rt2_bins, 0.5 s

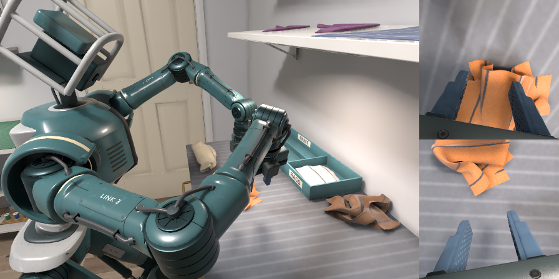R 481 -132 116, -1 36 -93, 96 25 9, 44. L 491 36 55, 0 -1 -100, 17 -98 0, 50. Base. Camera 303 -709 498, 10 92 -39, 99 -13 -7

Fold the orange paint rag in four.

0 128 128 128 128 128 128 154 128 127 104 128 128 129 139 128 128 128
